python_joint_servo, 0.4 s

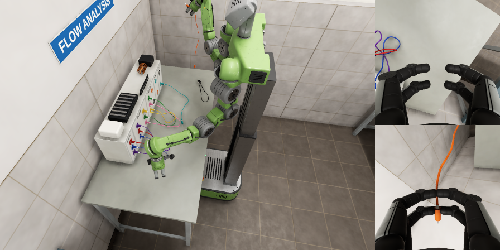R joints 55 12 83 63 133 133 0, 401 -640 585, 48 -63 -61, 37 78 -51, 0, tips 18 -6 130, 18 5 131, -18 11 129, -18 -11 129. L joints 46 -15 76 49 124 144 11, 374 496 194, 0 0 -100, -40 92 0, 26, tips 18 21 131, 18 -21 130, -18 -21 131, -18 21 131. Torso joints 847. Base. Camera 125 1012 1284, 11 -62 -78, -98 -18 0
right.servo_j([0.962, 0.204, 1.454, 1.101, 2.317, 2.330, -0.007])
right.gripper.move(0.000)
right.move_thumb(0.018, -0.006, 0.130)
right.move_index(0.018, 0.005, 0.131)
right.move_middle(-0.018, 0.011, 0.129)
right.move_ring(-0.018, -0.011, 0.129)
left.servo_j([0.799, -0.265, 1.334, 0.862, 2.156, 2.508, 0.191])
left.gripper.move(0.026)
left.move_thumb(0.018, 0.021, 0.131)
left.move_index(0.018, -0.021, 0.130)
left.move_middle(-0.018, -0.021, 0.131)
left.move_ring(-0.018, 0.021, 0.131)
torso.move(0.847)
base.move(0.000, 0.000, 0.000)

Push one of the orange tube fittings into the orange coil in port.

right.servo_j([0.912, 0.241, 1.381, 1.038, 2.314, 2.317, 0.026])
right.move_thumb(0.018, 0.021, 0.104)
right.move_index(0.018, -0.033, 0.088)
right.move_middle(-0.018, -0.026, 0.094)
right.move_ring(-0.018, 0.025, 0.094)
left.servo_j([0.798, -0.264, 1.333, 0.861, 2.156, 2.508, 0.192])
